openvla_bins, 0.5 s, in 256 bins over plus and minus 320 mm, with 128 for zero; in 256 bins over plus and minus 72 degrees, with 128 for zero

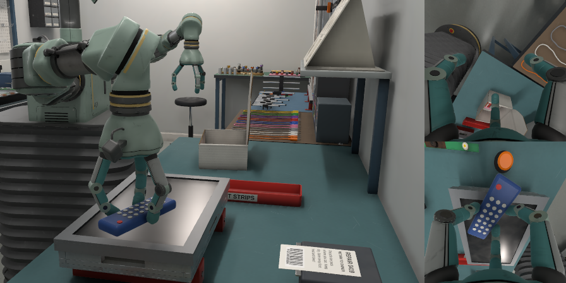R -121 102 680, -1 97 24, -81 -15 56, 46, tips 0 -38 147, 24 14 145, -23 14 145. L -82 -211 1733, -1 97 24, 61 -18 77, 112, tips 0 64 147, 55 -32 146, -55 -31 147. Base. Camera 404, 1 -97 -24

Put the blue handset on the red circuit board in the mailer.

135 120 160 128 122 127 55 128 128 128 128 128 128 128 128 128 128 128 128 128 128 128 201 128 128 128 128 128 128 128 128 128 128 128 128
